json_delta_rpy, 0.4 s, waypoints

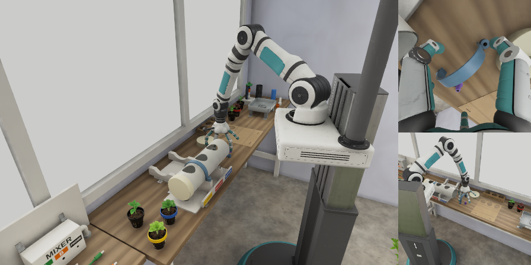R 440 -321 57, 0 0 -100, -30 -95 0, 158, tips 0 -71 147, 78 -25 146, 69 95 129, -70 94 130, -78 -25 146. Base. Camera 256 979 785, 21 -87 -44, -98 -22 -3

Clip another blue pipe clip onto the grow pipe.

{"arm": {"position": {"x": -0.2, "y": -0.6, "z": -26.3}, "rotation": {"roll": -0.4, "pitch": -0.2, "yaw": -0.4}, "index": {"index_x": 0.0, "index_y": -0.1, "index_z": -0.1}, "middle": {"middle_x": 0.4, "middle_y": 0.0, "middle_z": 0.2}, "ring": {"ring_x": 0.1, "ring_y": -0.1, "ring_z": 0.1}, "little": {"little_x": -0.4, "little_y": 0.1, "little_z": -0.1}}}
